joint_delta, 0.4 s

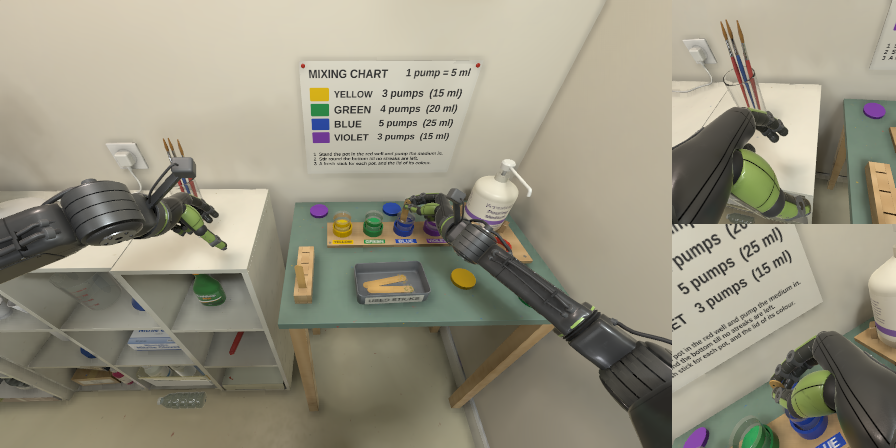R joints 42 41 -50 87 8 -28 122, 672 -195 118, 58 70 -42, 79 -61 7, 0, tips 14 41 124, 23 53 125, 6 53 125, -10 43 55, -22 42 50. L joints 79 69 -78 124 50 -68 101, 500 247 194, 23 -40 -89, -86 -51 0, 80, tips 15 1 124, 24 -94 125, 6 -94 125, -10 -40 66, -21 -39 60. Torso joints 453. Base. Head 0 43. Camera 107 1 577, 73 0 -68, 0 -100 0

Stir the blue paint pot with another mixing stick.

R518509490466533532481500t501513495i499494498m499492496r500500500l501499501 L500499500498500501499501t500500500i500500500m500500500r500500500l500500499 B500500500
